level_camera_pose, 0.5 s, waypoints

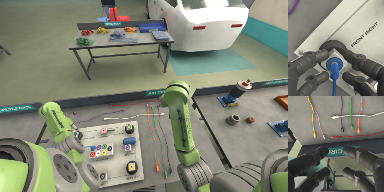R 139 506 355, 9 88 46, -100 8 4, 19, tips 18 -18 147, 18 18 147, -18 17 147, -18 -17 147. L -522 766 292, 6 100 -8, 80 -9 -60, 20, tips 18 18 147, 18 -18 147, -18 -18 146, -18 18 147. Base. Camera 890, 0 78 63, 100 0 0
R535626339509588546400508504019t500500500i500500500m500500500r500500500 L370691323506600492580491440020t500500500i500500500m500500500r500500500 B500500500

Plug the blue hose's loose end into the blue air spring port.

R535626339510588546400509504020 L370694323478592468579498439020t500500499m500501500 B500499500
